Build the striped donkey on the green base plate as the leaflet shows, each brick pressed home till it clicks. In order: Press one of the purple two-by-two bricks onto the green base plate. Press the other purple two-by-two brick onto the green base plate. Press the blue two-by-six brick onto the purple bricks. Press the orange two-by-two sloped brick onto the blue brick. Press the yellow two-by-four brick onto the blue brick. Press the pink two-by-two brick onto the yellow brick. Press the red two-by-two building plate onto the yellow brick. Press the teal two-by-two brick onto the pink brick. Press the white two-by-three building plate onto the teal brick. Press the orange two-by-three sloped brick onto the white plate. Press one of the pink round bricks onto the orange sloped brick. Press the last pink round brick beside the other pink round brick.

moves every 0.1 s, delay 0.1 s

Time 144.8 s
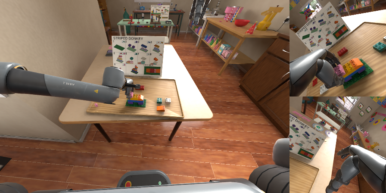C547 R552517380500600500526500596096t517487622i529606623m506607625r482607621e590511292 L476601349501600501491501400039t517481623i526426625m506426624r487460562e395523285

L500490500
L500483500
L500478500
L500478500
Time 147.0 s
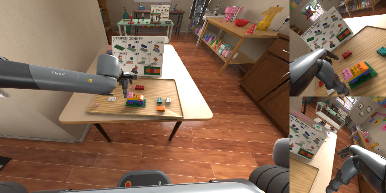C547 R552517380500600500526500596096t517487622i529606623m506607625r482607621e590511292 L473591350501600501491501400060t517506623i528402625m506457575r487460566e393519281

L456515520500494500500t500489494i499510493
L453516521500491500500t500488490i499511487
L453517521500489500500t500487486i499511487
L453517522500488500500t500490491i499507494
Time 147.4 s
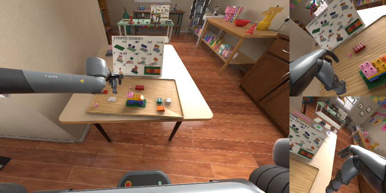C547 R552517380500600500526500596096t517487622i529606623m506607625r482607621e590511292 L454598359501600501501501400037t517491617i527418616m506457575r487460566e388522276

L453516522500489500500t500495499i500504500m500500499r500500499e495506496
L454516520500491501500t500501498i500500498m500499500r500500501e497505498
L458516518500493501500t500499497i500502497e497506499
L465516515500496500500t500499496i500501497r500500501
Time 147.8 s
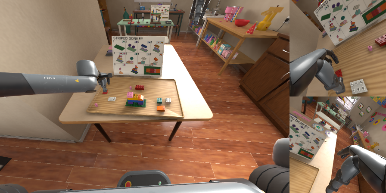C547 R552517380500600500526500596096t517487622i529606623m506607625r482607621e590511292 L432606369500600500517500402029t517485610i527424610m506456575r487460567e385526274

L477514511t500499499i500501499
L487513506t500492498i499508497m500501498r500500497
L495509502t500499500i500501500m500501500r500500499
L499505500
